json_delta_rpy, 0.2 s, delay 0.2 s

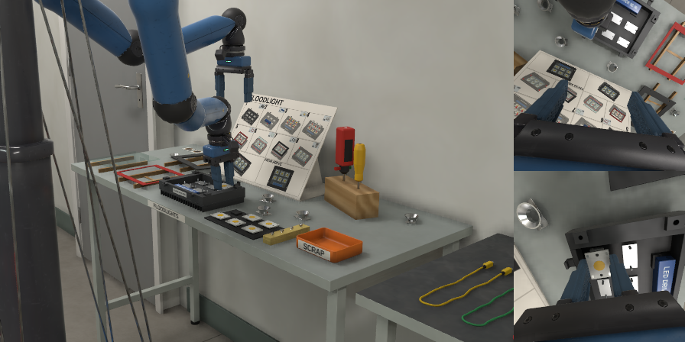R 514 -65 53, 9 -2 -100, -96 25 -9, 33. L 624 -21 292, 0 0 -100, 0 100 0, 94. Base. Camera -870 -1159 557, 79 56 -26, 58 -82 0

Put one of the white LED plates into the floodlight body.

{"right": {"position": {"x": 0.4, "y": -0.1, "z": -3.1}, "grip": 0.25}}
